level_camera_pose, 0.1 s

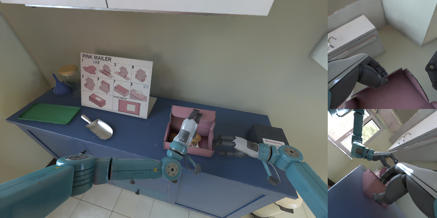R 227 511 295, -68 68 29, -63 -73 25, 40, tips 15 19 124, 20 74 125, 4 75 125. L 139 408 374, 52 22 82, -5 97 -23, 4, tips 15 -40 124, 21 -58 126, 6 -61 127. Base. Head 10 44. Camera 1362, 0 69 72, 100 0 0
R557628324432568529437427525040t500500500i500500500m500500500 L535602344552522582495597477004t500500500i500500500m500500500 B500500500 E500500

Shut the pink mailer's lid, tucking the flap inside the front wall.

R557630323434569527436428527025t500499500i500499500m501488496 L535606344552526581494596473004t500502499i499500499m501502498
